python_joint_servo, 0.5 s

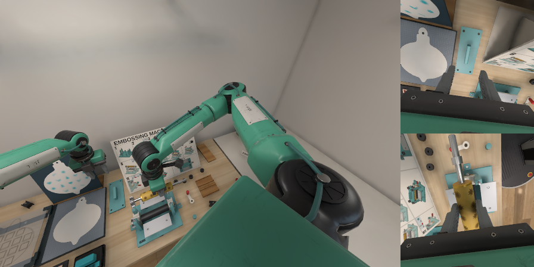R joints 88 40 -104 126 79 -79 16, 429 -137 207, 0 -1 -100, -95 32 -1, 31. L joints 91 10 -111 67 -81 71 38, 693 21 190, 1 0 -100, -29 -96 0, 47. Torso joints 772. Base. Camera 119 -59 751, 54 -52 -66, -69 -73 0
right.servo_j([1.535, 0.703, -1.822, 2.206, 1.376, -1.379, 0.282])
right.gripper.move(0.031)
left.servo_j([1.593, 0.172, -1.934, 1.162, -1.407, 1.242, 0.670])
left.gripper.move(0.047)
torso.move(0.772)
base.move(0.000, 0.000, 0.000)

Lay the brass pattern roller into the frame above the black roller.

right.servo_j([1.430, 0.569, -1.879, 2.093, 1.258, -1.311, 0.340])
right.gripper.move(0.001)
left.servo_j([1.595, 0.174, -1.933, 1.165, -1.407, 1.241, 0.672])
